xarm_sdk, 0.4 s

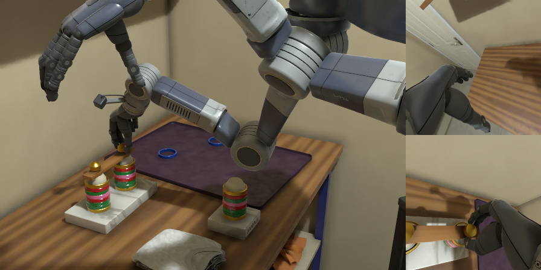R 409 -597 155, -1 0 -100, 28 -96 0, 28, tips 15 25 124, 24 68 125, 7 68 125, -10 42 59, -22 41 53. L 513 -39 509, 0 0 -100, -100 0 0, 96, tips 15 12 123, 21 -106 124, 4 -106 125, -13 -107 122, -28 -104 102. Base. Camera 571 643 721, -27 -88 -40, -95 30 -1
right.set_servo_cartesian([409.3, -596.8, 155.3, -179.7, 0.4, 16.0])
right.set_gripper_position(251)
right.move_thumb(15.3, 24.7, 124.3)
right.move_index(23.9, 68.0, 124.9)
right.move_middle(6.5, 68.2, 125.1)
right.move_ring(-9.8, 41.6, 58.5)
right.move_little(-21.7, 40.6, 52.8)
left.set_servo_cartesian([512.7, -38.9, 508.5, 179.8, 0.1, -90.0])
left.set_gripper_position(850)
left.move_thumb(15.1, 12.0, 123.1)
left.move_index(21.1, -105.7, 124.2)
left.move_middle(4.0, -106.2, 125.3)
left.move_ring(-12.5, -106.9, 121.5)
left.move_little(-28.1, -104.4, 102.2)
base.move(0.0, 0.0, 0.0)

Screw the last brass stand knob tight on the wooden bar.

right.set_servo_cartesian([409.7, -597.7, 155.0, -179.7, 0.1, 42.6])
right.set_gripper_position(170)
right.move_thumb(15.3, 29.2, 124.3)
right.move_index(24.0, 66.0, 124.9)
right.move_middle(6.5, 63.6, 125.1)
right.move_ring(-9.9, 40.0, 66.6)
right.move_little(-21.0, 39.1, 60.0)
left.set_servo_cartesian([512.7, -39.2, 508.5, 179.9, 0.1, -90.0])
base.move(0.1, 0.0, 0.0)
